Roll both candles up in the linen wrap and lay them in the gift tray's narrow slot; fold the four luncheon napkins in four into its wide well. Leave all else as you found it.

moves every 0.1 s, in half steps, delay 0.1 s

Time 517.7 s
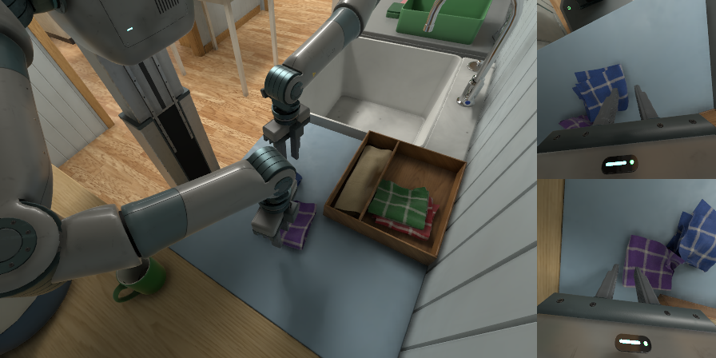C553 R490660321500600501541499591036e417570281 L497659380500600500572501569032e549572445

R495522509507496495500 L487522500493494505500
R498522506 L492524501495496503500
R497524503 L494524500
R499524502501500498500 L499524502
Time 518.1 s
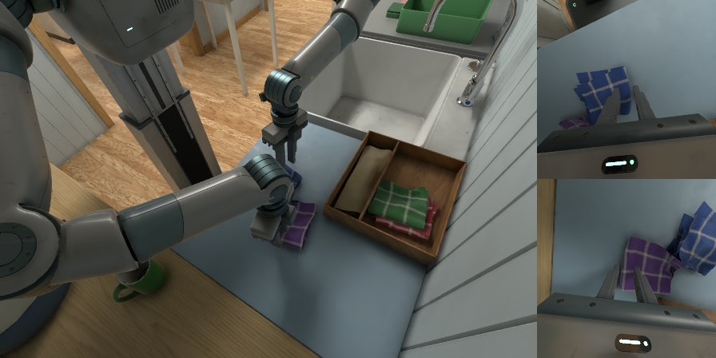C553 R489664322503600504539495592033e415573281 L495664380497600496570505571032e548575447

R499524502 L499524502
R499520502 L499520502
R499514502 L499516502
hold
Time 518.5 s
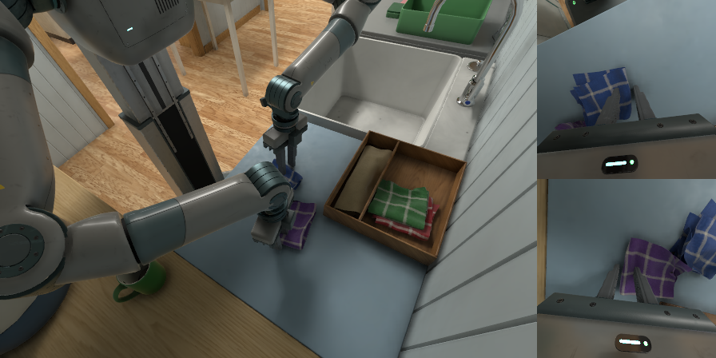C553 R489668322503600505539495592033e415574282 L495667380497600496570505571032e547577448

hold
hold
R499506502500500500497 L500506503500500500497
hold
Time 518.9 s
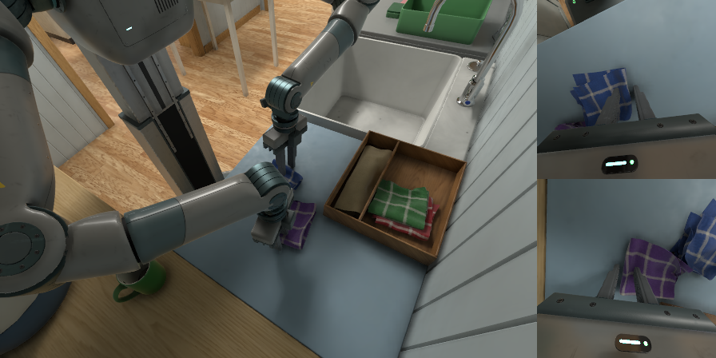C553 R489668322503600504539495592032e415574282 L495668380497600495570506571032e547577448

R500506503500500500495 L499506502501500498496
R500506506
R500506506500500500497 L497506503503500500496
hold
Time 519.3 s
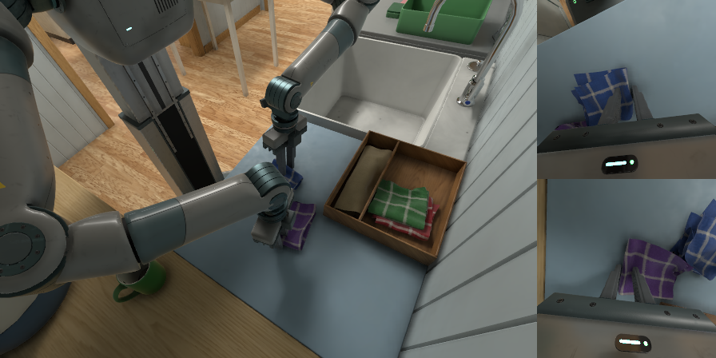C553 R489668322503600505539495592024e415574282 L495667379497600495570506571023e547578448

R500506506500500500495 L499506502503500500496
L497506500
R500506506500500500497 L497506500501500498497
R499506507 L497506500
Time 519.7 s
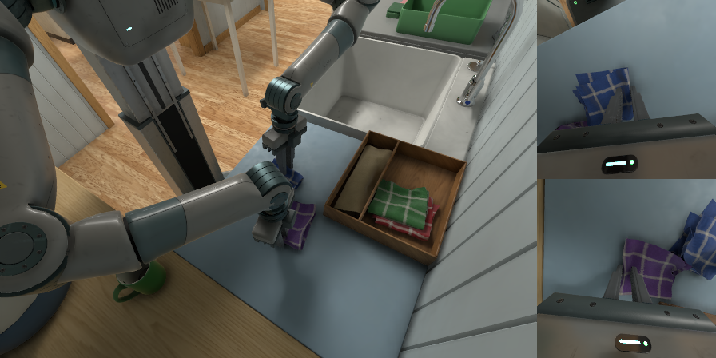C553 R490668322503600505539494592018e415575282 L494667379496600495571506571017e547578447

R501508508497500500495 L497508500501500498496
R499508510 L496508499
R499508507499500502496 L496508499501500498496
R499508507 L496508499
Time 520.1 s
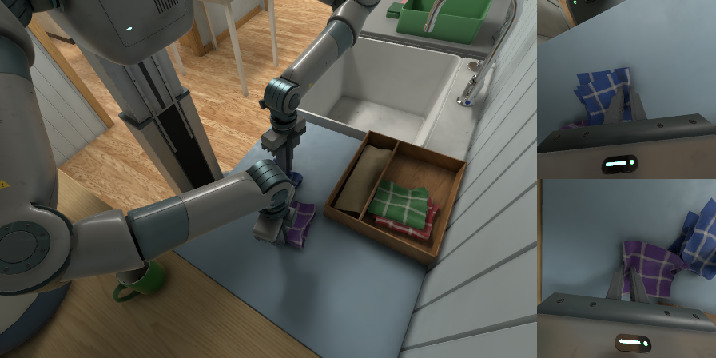C553 R490667323503600504539495592012e416575283 L494667378497600495571506570012e547578446

R499508507500500500496 L494508500500500500496
R499508507500500500500 L493508499
R498508506500500500497
R498506506 L496506499
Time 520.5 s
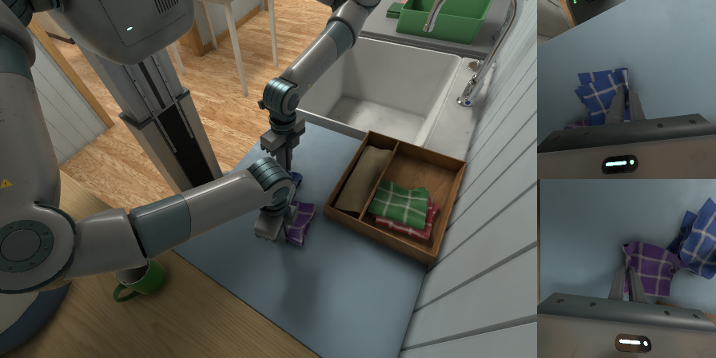C553 R490667324504600504539495592006e417575283 L493667378497600495571506570010e546578446

L496506499503498500495
R497504503 L496504499
L494504500501500498495
L496504502500500500495
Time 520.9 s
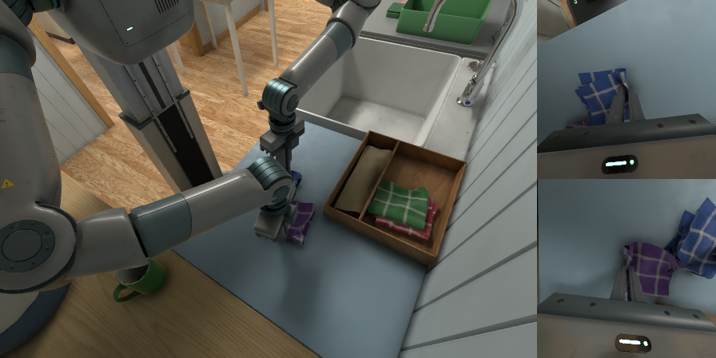C553 R490667325503600504539495592005e417575283 L493667378497600496570505571008e546578445

hold
hold
hold
hold
